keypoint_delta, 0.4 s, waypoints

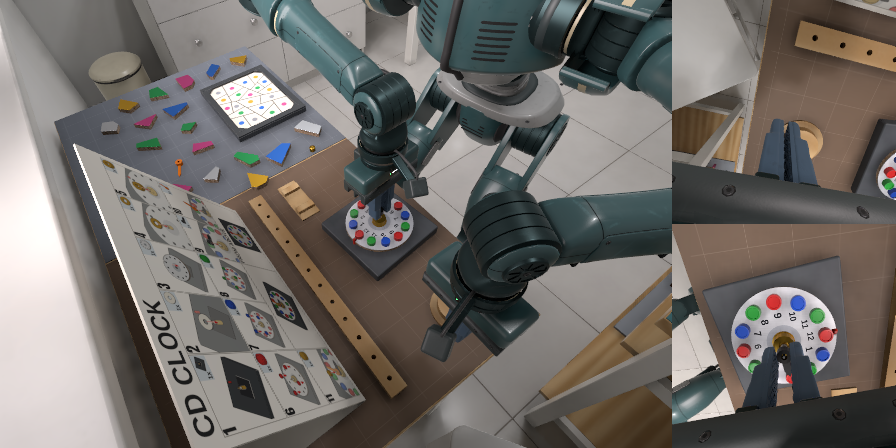R 43 501 393, 1 100 0, -76 0 -65, 14. L 126 474 171, 0 100 -1, -57 0 82, 3. Base. Camera 1332, -5 81 58, 100 6 0

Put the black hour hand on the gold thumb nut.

R500508500490500491511500509 L500500500497500504503500496 B500500500
